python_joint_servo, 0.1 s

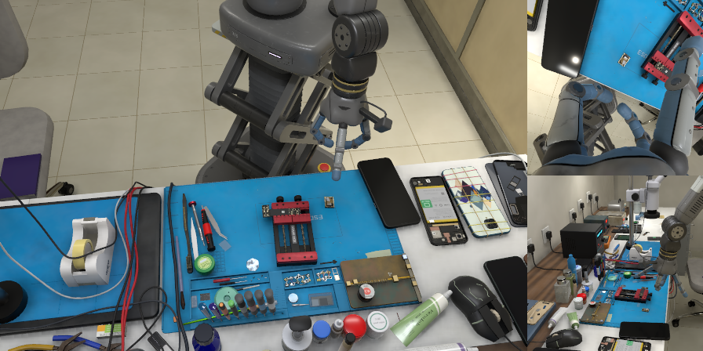R joints -58 35 110 -11 27 128, 252 329 865, 15 8 -99, 49 -87 0, 14, tips 0 -14 111, 95 0 110, 0 13 112, -92 0 112. Torso joints 217. Camera 779 556 1507, -48 -36 -80, -62 79 1
arm.servo_j([-1.004, 0.608, 1.927, -0.189, 0.463, 2.230])
arm.gripper.move(0.014)
arm.move_thumb(0.000, -0.014, 0.111)
arm.move_index(0.095, 0.000, 0.110)
arm.move_middle(0.000, 0.013, 0.112)
arm.move_ring(-0.092, 0.000, 0.112)
torso.move(0.217)

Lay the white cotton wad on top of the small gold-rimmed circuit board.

finish()
